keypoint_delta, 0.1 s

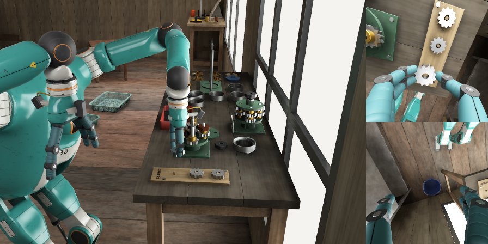R -241 386 684, 1 100 0, 33 -1 94, 126, tips 0 -75 146, 12 74 147, -12 74 147. L -11 538 1000, 1 100 0, 16 -1 -99, 35, tips 0 25 145, 12 -26 146, -12 -28 146. Base. Camera 633, 0 41 91, 100 -1 0

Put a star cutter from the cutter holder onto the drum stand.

R500500500 L514473533511501520488500480t500481493i500515496m500515496 B500500500
